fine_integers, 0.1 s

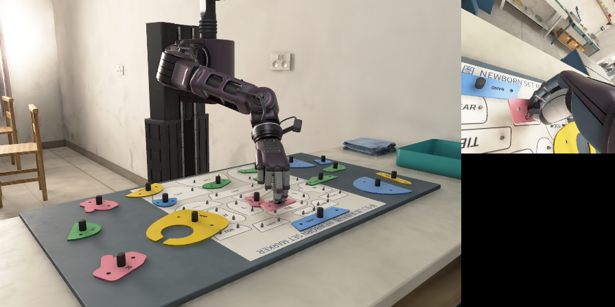R 598 -460 69, 1 1 -100, 68 -73 0, 8, tips 13 28 105, 20 48 106, 5 49 106, -8 34 51, -18 34 46. Base. Camera 954 -1123 333, -57 79 -23, 81 58 0
59823,-46011,6883,-29213,-11458,-132,775,1253,2802,10518,1985,4824,10562,540,4851,10577,-824,3433,5128,-1779,3384,4617,0,0,0

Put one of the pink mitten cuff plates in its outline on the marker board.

59371,-47655,5089,-29491,-10972,-18,0,1287,3455,10322,1925,4565,10493,523,4505,10437,-833,3452,5113,-1724,3330,4667,5,0,0
